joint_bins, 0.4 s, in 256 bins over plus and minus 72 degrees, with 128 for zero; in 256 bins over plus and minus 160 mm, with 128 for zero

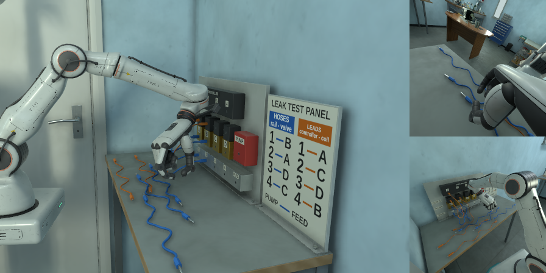R joints -7 30 81 -68 121 119, 599 -68 70, 13 -20 -97, -83 -56 0, 12, tips 25 43 154, 25 90 156, 9 62 105, -14 57 94, -30 55 85. Torso joints 403. Base. Camera 544 -1131 436, 12 97 -21, 99 -12 2

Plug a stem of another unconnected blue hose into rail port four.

128 131 131 133 120 136 22 128 128 128 128 128 128 128 128 128 128 128 128 128 128 128 128 128 128 128
